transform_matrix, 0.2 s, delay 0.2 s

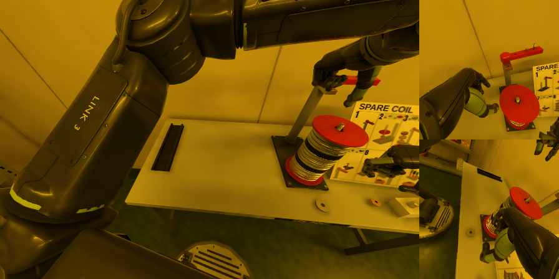R 396 -354 175, -13 7 -99, 30 95 3, 31, tips 16 16 107, 16 79 108, 6 44 74, -10 40 66, -22 39 60. L 475 -173 359, 22 -30 -93, -90 -42 -8, 29, tips 15 -16 125, 15 -77 125, 6 -43 74, -10 -41 66, -21 -39 60. Base. Head 17 45. Camera 99 21 514, 67 21 -71, 30 -95 0
right matrix: -0.945 0.300 -0.127 0.396 0.293 0.953 0.072 -0.354 0.143 0.031 -0.989 0.175; gripper: 0.031; thumb: 0.016 0.016 0.107; index: 0.016 0.079 0.108; middle: 0.006 0.044 0.074; ring: -0.010 0.040 0.066; little: -0.022 0.039 0.060
left matrix: 0.367 -0.903 0.222 0.475 -0.854 -0.422 -0.304 -0.173 0.368 -0.078 -0.927 0.359; gripper: 0.029; thumb: 0.015 -0.016 0.125; index: 0.015 -0.077 0.125; middle: 0.006 -0.043 0.074; ring: -0.010 -0.041 0.066; little: -0.021 -0.039 0.060
base: 0.000 0.000 0.000
head: 0.302 0.792

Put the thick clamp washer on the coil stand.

right matrix: -0.997 0.031 -0.066 0.388 0.030 0.999 0.020 -0.327 0.066 0.018 -0.998 0.108; gripper: 0.030; thumb: 0.016 0.015 0.107; index: 0.016 0.079 0.107; little: -0.021 0.038 0.060
left little: -0.021 -0.039 0.059
